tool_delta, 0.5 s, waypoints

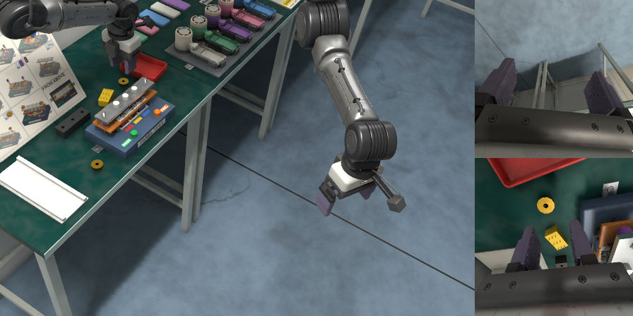R -213 929 1133, 0 100 0, 86 0 -51, 41. L 318 810 623, 0 100 0, -88 0 -48, 94. Base. Camera 1022, 9 75 66, 99 -12 0

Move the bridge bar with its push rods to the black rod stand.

R404586460500500500514 L500500500
